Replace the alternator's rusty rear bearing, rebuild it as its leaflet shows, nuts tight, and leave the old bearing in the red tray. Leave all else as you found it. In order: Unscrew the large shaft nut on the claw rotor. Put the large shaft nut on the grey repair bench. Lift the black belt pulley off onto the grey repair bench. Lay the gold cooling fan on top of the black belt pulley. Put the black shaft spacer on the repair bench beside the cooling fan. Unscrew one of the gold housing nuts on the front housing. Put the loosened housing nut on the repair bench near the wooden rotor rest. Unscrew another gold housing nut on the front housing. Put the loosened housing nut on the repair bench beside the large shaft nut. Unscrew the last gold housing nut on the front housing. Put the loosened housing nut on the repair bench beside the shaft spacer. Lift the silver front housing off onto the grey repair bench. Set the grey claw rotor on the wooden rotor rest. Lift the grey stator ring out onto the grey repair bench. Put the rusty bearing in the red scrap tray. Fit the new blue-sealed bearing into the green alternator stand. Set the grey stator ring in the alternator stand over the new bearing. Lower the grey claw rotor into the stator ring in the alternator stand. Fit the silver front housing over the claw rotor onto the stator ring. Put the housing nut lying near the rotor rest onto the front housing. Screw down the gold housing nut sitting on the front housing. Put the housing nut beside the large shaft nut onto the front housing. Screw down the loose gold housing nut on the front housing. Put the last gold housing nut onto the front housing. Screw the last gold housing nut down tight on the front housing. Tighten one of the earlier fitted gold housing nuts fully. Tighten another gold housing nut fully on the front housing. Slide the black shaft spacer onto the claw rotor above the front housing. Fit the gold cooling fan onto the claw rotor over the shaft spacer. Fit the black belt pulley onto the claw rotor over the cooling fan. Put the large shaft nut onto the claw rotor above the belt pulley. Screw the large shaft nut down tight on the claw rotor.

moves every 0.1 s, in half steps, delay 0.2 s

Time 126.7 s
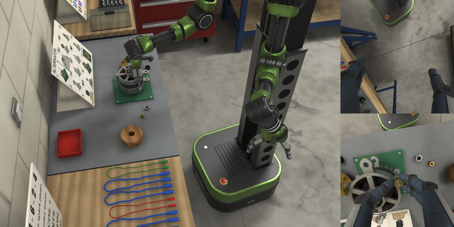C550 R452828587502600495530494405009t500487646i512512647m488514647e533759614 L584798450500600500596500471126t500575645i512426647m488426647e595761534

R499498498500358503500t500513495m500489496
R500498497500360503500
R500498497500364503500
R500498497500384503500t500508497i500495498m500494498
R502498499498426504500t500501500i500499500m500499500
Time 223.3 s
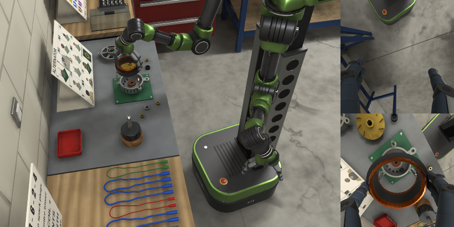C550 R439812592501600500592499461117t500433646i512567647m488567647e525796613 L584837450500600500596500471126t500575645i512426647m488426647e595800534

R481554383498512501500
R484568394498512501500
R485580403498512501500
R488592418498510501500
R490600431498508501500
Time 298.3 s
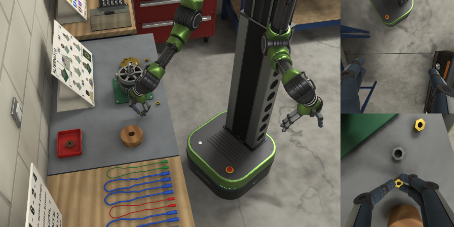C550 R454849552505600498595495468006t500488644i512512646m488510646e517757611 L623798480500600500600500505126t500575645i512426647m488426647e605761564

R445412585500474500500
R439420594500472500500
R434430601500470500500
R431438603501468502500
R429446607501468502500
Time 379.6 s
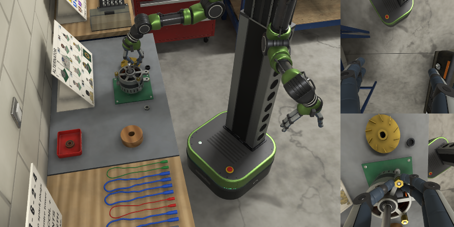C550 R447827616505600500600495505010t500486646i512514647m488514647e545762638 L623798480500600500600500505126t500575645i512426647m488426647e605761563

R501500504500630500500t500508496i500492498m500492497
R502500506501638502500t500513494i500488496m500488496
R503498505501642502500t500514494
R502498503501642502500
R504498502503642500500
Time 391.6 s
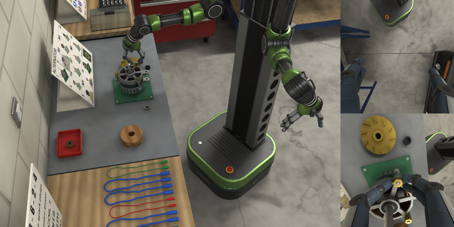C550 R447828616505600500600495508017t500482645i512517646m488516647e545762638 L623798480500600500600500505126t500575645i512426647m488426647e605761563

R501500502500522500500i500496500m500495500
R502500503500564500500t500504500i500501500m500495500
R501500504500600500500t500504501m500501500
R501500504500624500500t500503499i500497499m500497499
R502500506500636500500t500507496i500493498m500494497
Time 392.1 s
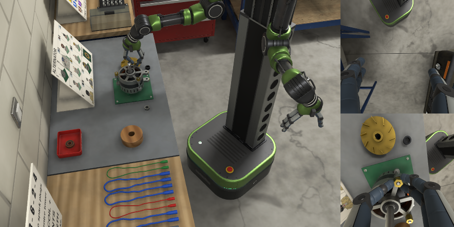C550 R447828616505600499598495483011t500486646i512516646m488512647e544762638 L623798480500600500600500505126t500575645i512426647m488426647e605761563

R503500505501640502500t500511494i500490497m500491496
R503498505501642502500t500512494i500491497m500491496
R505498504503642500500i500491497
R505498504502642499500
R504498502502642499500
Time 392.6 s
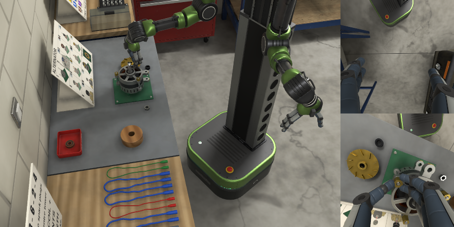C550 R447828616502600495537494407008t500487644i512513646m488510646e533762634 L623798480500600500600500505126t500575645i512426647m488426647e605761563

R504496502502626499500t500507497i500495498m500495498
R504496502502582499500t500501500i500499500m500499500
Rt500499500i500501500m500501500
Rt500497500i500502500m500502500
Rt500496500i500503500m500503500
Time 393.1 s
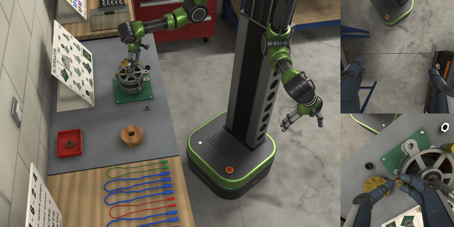C550 R448828617498600495463495407010t500486645i512514646m488512646e523761631 L623798480500600500600500505126t500575645i512426647m488426647e605761563

Ri500503500m500503500
Rt500499500
hold
R500500500500496500500t500499500m500503500
R500500500500462500500t500498501i500501500m500503500
R499500498500418500500m500503500
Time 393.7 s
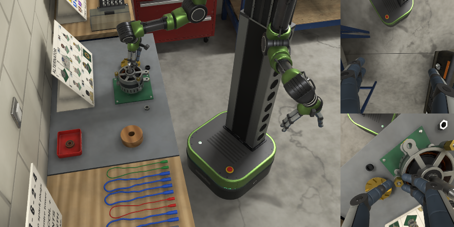C550 R448828617498600495462495408017t500483645i512518646m488515646e523761631 L623798480500600500600500505126t500575645i512426647m488426647e605761563

R500498500500382500500t500498501m500502500
R500498500500366500500i500501500
R500498500501360502500m500501500
R500498500500358503500t500499500
R500498500500358503500
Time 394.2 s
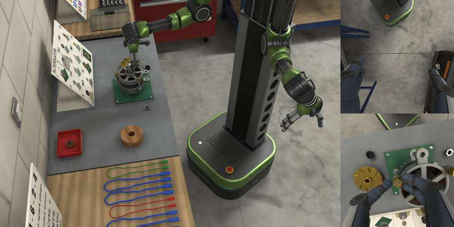C550 R447828616502600495528494404022t500480646i512519646m488519646e532762634 L623798480500600500600500505126t500575645i512426647m488426647e605761563

R500498500500360503500
R500498500500364503500
R498498501500370503500
R498498501500396503500t500505500i500495500m500495500
R496498501500436503500
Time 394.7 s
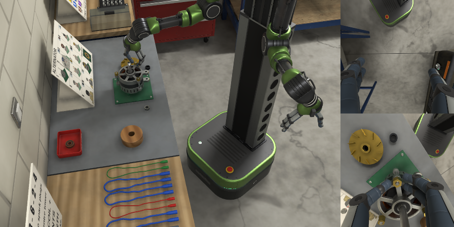C550 R447828616506600499597494475023t500479646i512519646m488519646e544762638 L623798480500600500600500505126t500575645i512426647m488426647e605761563

Rt500506500i500495500
R500498497498492501500t500507499i500495500m500495500
Rt500507499i500495500m500499500
Rt500506499i500495500m500499499
R503500500500522500500t500501499i500499499m500498499
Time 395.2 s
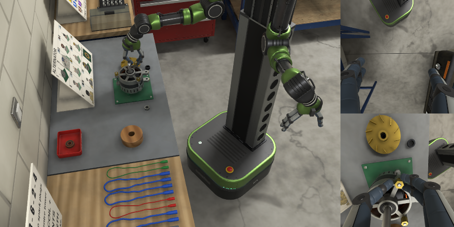C550 R446828616505600500599495512012t500486646i512514647m488515647e545762638 L623798481500600500600500505126t500575645i512426647m488426647e605761563

R503502500500560500500t500506497i500495497m500494498
R504502502499596498500t500511495i500491496m500490497
R502500503500622500500t500515494i500489496m500489497
R502500503500636500500t500514494m500491497
R502498503503644500500i500492497
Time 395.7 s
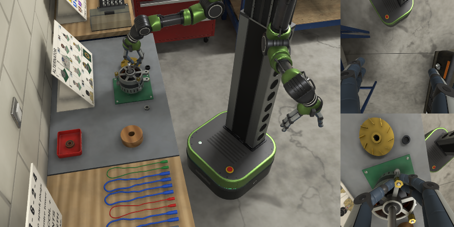C550 R447828616505600498597494477008t500487645i512512646m488512646e543762637 L623798480500600500600500505126t500575645i512426647m488426647e605761563

R504498502503646500500
R504498502503646500500
R503498500503646500500
R503498500502644499500
R503498500503630498500t500509496i500495498m500495498
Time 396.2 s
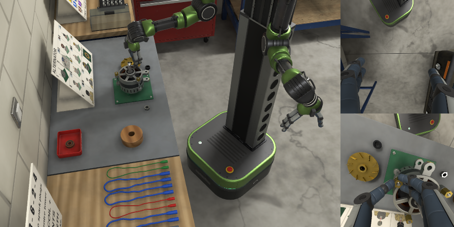C550 R447828617501600494530494405006t500487645i512510646m488512646e531762633 L623798480500600500600500505126t500575645i512426647m488426647e605761563

R503498500503588498500t500502499i500499499m500499499
R500498500503532498500t500499500i500501500m500501500
R498498501502462499500t500498500i500502500m500502500
R498498501500408500500t500497500i500504500m500504500
R498498501501376502500t500495500i500507500m500506500
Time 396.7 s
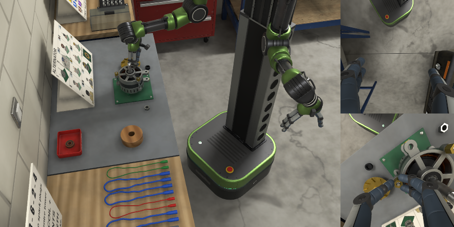C550 R448828616498600495467495406009t500485645i512511646m488513646e524762631 L623798480500600500600500505126t500575645i512426647m488426647e605761563

R498498501501364502500t500495500i500507501
R498498501501360502500
R500498503501358502500t500499500
R500498503501358502500
R500498500500360503500
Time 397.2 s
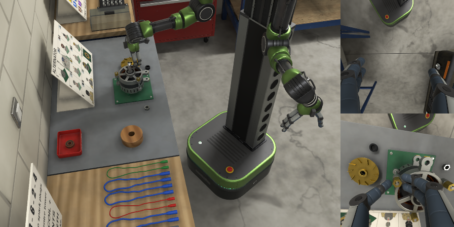C550 R447828616504600495554494416022t500479645i512519646m488518646e536762635 L623798480500600500600500505126t500575645i512426647m488426647e605761563

R500498500500366503500
R498498501501376504500t500503500i500497500m500498500
R497498502501412504500t500505500i500495500m500496500
Ri500495500
R499498498498482501500t500506500i500495500m500496501
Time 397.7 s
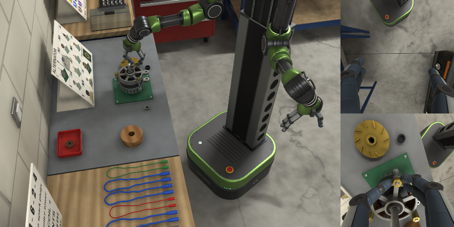C550 R447828616506600500600494498020t500480646i512518647m488518646e545762638 L623798480500600500600500505126t500575645i512426647m488426647e605761563

R502498496498498501500t500506500i500495500m500501501
R503498498500534500500t500506500i500495500m500501500
R504500499499574498500t500507499i500495500
R503500500499610498500t500502499i500494500
R504500502500630500500i500494500
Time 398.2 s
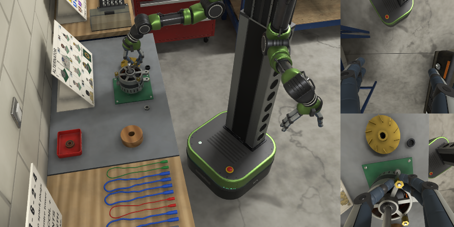C550 R447828616505600500600495501011t500486647i512511647m488517647e544762638 L623798480500600500600500505126t500575645i512426647m488426647e605761563

R501500502501640502500t500506497i500497498m500497499
R501500502503644500500t500512496i500494497m500493498
R501500502503646500500t500517493i500490495m500490497
R501498502503646500500t500518493i500489495m500491497
R503498500503646500500
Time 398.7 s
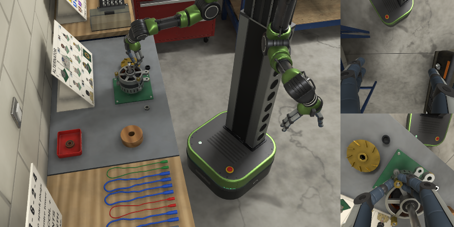C550 R447828617504600495560494420008t500486646i512509647m488514646e535762635 L623798480500600500600500505126t500575645i512426647m488426647e605761563

R502496499503644500500t500515493
R502496499504616499500t500507497i500495498m500496499
R500496500503570498500t500499500i500501500m500501500
Rt500498500i500502500m500502500
Rt500498500i500503500m500503500
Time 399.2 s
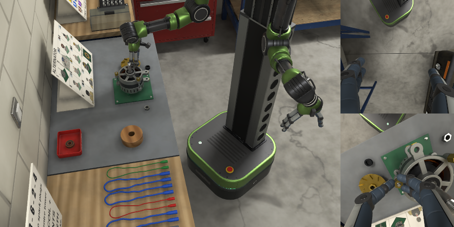C550 R448828616498600495469494405007t500487646i512508646m488513646e524762631 L623798480500600500600500505126t500575645i512426647m488426647e605761563

Rt500497500i500505500m500504500
Rt500494499i500511500m500507500
Ri500512500m500504500
Rt500497500m500501501
Ri500503500
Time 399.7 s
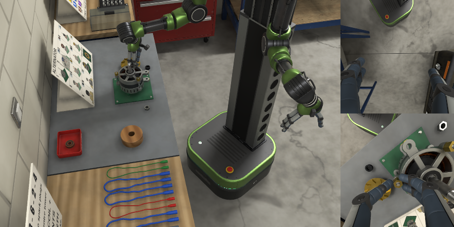C550 R448828616498600495462495408019t500481646i512516646m488519646e523761631 L623798480500600500600500505126t500575645i512426647m488426647e605761563

Ri500499500
hold
R502498503
hold
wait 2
R500500500500454500500
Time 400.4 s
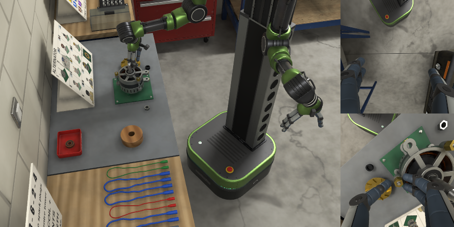C550 R448828617498600495462495408023t500479646i512520646m488519647e523761631 L623798480500600500600500505126t500575645i512426647m488426647e605761563

R499500498500408500500
R499498498500372500500
R500498500501362502500
R501498502500360503500
R501498502500358503500
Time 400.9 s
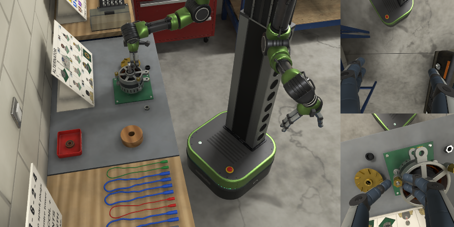C550 R447828616502600495522494403023t500479646i512520646m488519647e530762633 L623798480500600500600500505126t500575645i512426647m488426647e605761563

R498498501500358503500
R500498500500360503500
R500498500500366503500
R498498501500372503500t500503500i500499500m500498500
R496498501501404504500t500506500i500495500m500495500
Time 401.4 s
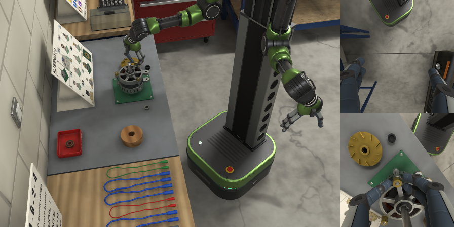C550 R447828616506600498595494469023t500479646i512520646m488519647e543762638 L623798480500600500600500505126t500575645i512426647m488426647e605761563

R496498501501444504500m500494500
Rt500507499i500495500m500494500
Rt500507499i500495500m500499500
R502498496499500498500t500507499i500495500m500499499
R502500499t500501500i500495500
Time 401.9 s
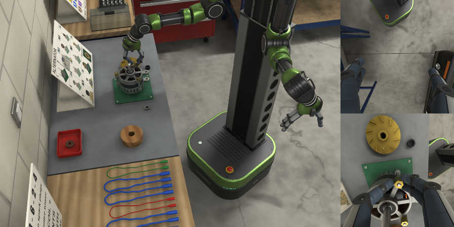C550 R446828616504600501599496512012t500486646i512514646m488515648e545762638 L623798481500600500600500505126t500575645i512426647m488426647e605761563

R503500500499530498500i500494500
R504500502500568500500
R502500503500604500500i500493499
R502502503500626500500i500492499
R501500504501638502500t500507497i500494497m500496499
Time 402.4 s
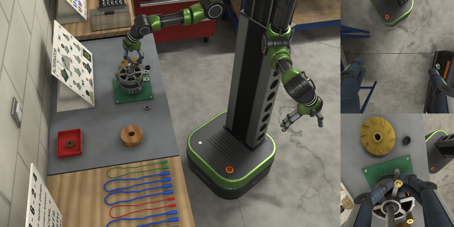C550 R447828616506600499598494482011t500485646i512511648m488515647e544762638 L623798480500600500600500505126t500575645i512426647m488426647e605761563

R501500504503644500500t500513495i500491496m500492498
R501500504503644500500t500517493i500489494m500490496
R502498503503646500500
R504498502503644500500i500489495
R503496500503644500500m500491497
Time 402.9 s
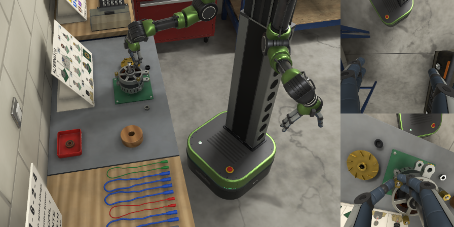C550 R447828617502600494536494407006t500487645i512508647m488512646e533762634 L623798480500600500600500505126t500575645i512426647m488426647e605761563

R503496500503624498500t500508497i500494498m500495499
R501496502503580498500t500501500i500499500m500499500
R500496503502518499500t500499500i500501500m500501500
R498498501500456500500t500498500i500503500m500503500
R497498502501410502500t500497499i500504499m500504499
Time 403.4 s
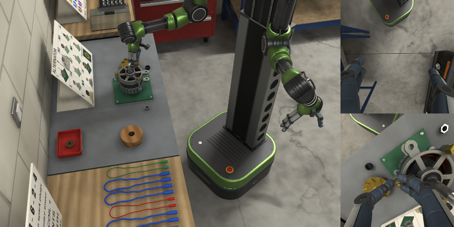C550 R448828616498600495465495406008t500486646i512509647m488513646e524762631 L623798480500600500600500505126t500575645i512426647m488426647e605761563

R497498502501386502500t500494500i500510500m500507500
R498498501501376502500t500494499i500511499
R500498503503372500500t500496500m500502501
R500498503501392502500t500505500i500496500m500496501
R500498503501432502500t500504500i500496500
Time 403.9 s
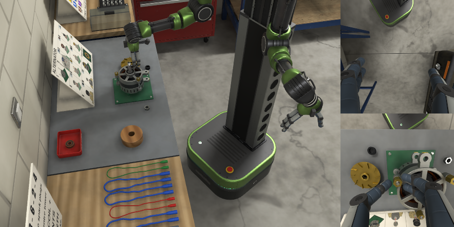C550 R447828616503600495541494409024t500479645i512520646m488520646e533762634 L623798480500600500600500505126t500575645i512426647m488426647e605761563

Rt500505500m500495500
Rt500505500i500495500m500494499
R501500502500516500500t500505500m500494499
R502500503500556500500t500505500i500496500m500494500
R504500502500594500500t500502499i500499499m500499499
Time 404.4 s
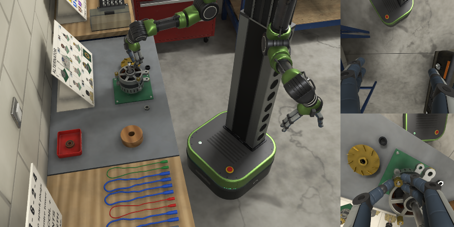C550 R447828616503600496564495424011t500486646i512514647m488513647e537762636 L623798480500600500600500505126t500575645i512426647m488426647e605761563

R505500504500618500500t500507497i500495498m500495498
R505500504500626500500t500512494i500491496m500492496
R504498502502628499500t500514493i500490496m500490496
R506498501502608499500t500507497i500495498m500495498
R503496500502568499500t500499500i500501500m500500501
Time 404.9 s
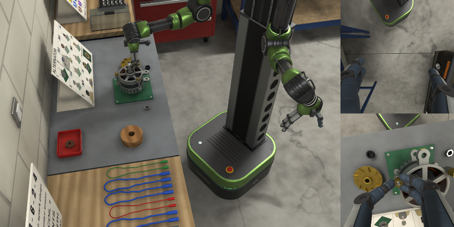C550 R448828617499600494490494401007t500488645i512512646m488511646e527762632 L623798480500600500600500505126t500575645i512426647m488426647e605761563

R501496502500514500500t500497501i500503500m500502500
R500498500500458500500t500496501i500504501m500503500
R500498500500436500500t500502499i500498500m500497499
R501498502500450500500t500508497i500493498m500492498
Rt500511496i500491497m500491497
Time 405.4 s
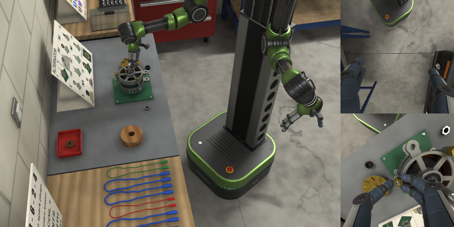C550 R448828616499600495482495402013t500485645i512516646m488513646e526762632 L623798480500600500600500505126t500575645i512426647m488426647e605761563

R501500502500490500500t500507497i500495498
R501498502500512500500t500508497i500495499m500492497
R503498500500550500500
R504498502500568500500t500504498i500498499m500496498
R504498502500552500500t500501500i500500499m500499500
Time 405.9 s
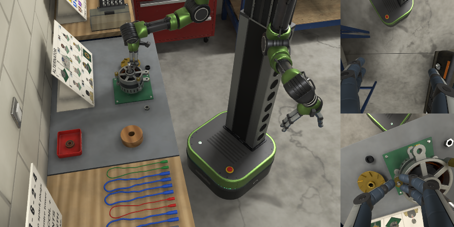C550 R448828617499600495483495402007t500488644i512512646m488512646e526762632 L623798480500600500600500505126t500575645i512426647m488426647e605761563

Rt500499500i500502500m500502500
Rt500497500i500503500m500503500
Rt500496500i500504500m500504500
Rt500496500i500504500m500504500
Ri500504500
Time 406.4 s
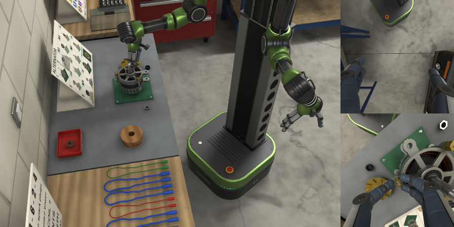C550 R448828617498600495462495408013t500485645i512515646m488515647e523761631 L623798480500600500600500505126t500575645i512426647m488426647e605761563

R500500500
R500500500500496500500t500498500m500503500
R500500500500468500500t500497501i500501501
R500498500500434500500i500501501
R500498500500406500500
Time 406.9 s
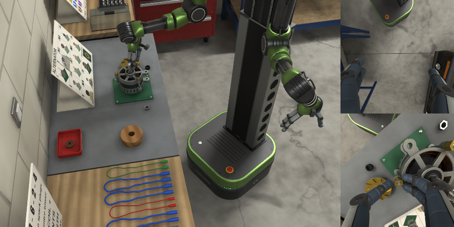C550 R448828617498600495466495406021t500481645i512519646m488519647e524762631 L623798480500600500600500505126t500575645i512426647m488426647e605761563

R500498500501396502500
R498498501501392502500
R498498501501396502500t500504500i500497500m500496500
R500498503501422502500t500505500i500495500m500495500
Rt500505500i500495500m500495500
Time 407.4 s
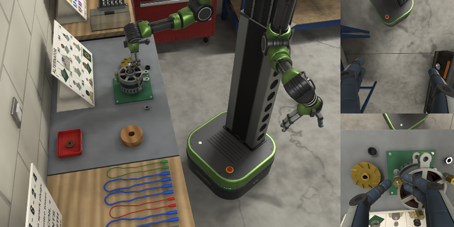C550 R447828616502600495537495407022t500480646i512519647m488519647e532762634 L623798480500600500600500505126t500575645i512426647m488426647e605761563

Rt500505500i500495500m500495500
Rt500505500i500495500m500495500
R501500502t500505500i500499500m500495500
R501500502500504500500t500500499m500494500
R502500503500526500500t500508497i500493498m500495498
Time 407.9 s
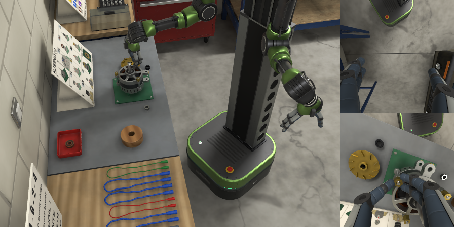C550 R447828616502600496554496416010t500486646i512514647m488513647e535762635 L623798480500600500600500505126t500575645i512426647m488426647e605761563

R502500503500554500500t500515493i500486495m500489495
R504500502500574500500t500517492i500486494m500489494
R504500502500584500500i500487495m500488495
R504498502500586500500t500516492m500487494
R503498500500584500500t500514494i500490496m500489495
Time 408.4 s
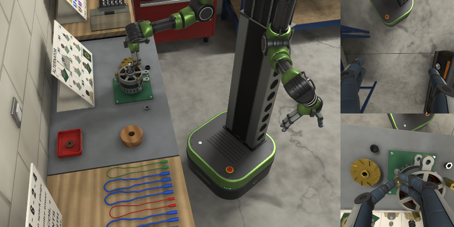C550 R447828617501600495520495402006t500488645i512511646m488511647e530762633 L623798480500600500600500505126t500575645i512426647m488426647e605761563

R503498500500562500500t500505498i500496498m500496498
R503498500500536500500t500499500i500501500m500501500
Rt500498500i500502500m500501500
Rt500497500i500503500m500502500
Rt500496500i500504500m500503500
